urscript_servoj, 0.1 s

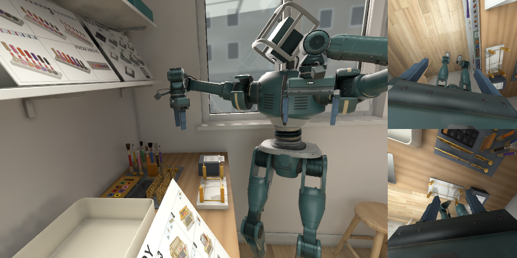R joints 131 73 -119 109 -75 97 -112, 393 -369 324, 0 0 -100, -55 -83 0, 61. L joints 110 34 -85 105 -69 101 -106, 402 112 379, 0 0 -100, 0 -100 0, 110. Torso joints 433. Base. Camera 1068 155 517, -80 -54 -24, -55 84 -6
servoj([2.2889, 1.2757, -2.0689, 1.9072, -1.3164, 1.6911, -1.9621]) # right
rq_move(114) # right
servoj([1.9234, 0.5995, -1.4836, 1.8335, -1.2099, 1.7637, -1.8576]) # left
rq_move(0) # left
set_torso([0.433])
set_base([0.000, 0.000, 0.0000])

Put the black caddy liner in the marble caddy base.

servoj([2.1960, 1.3049, -2.1038, 1.8401, -1.4048, 1.6022, -1.9586]) # right
rq_move(134) # right
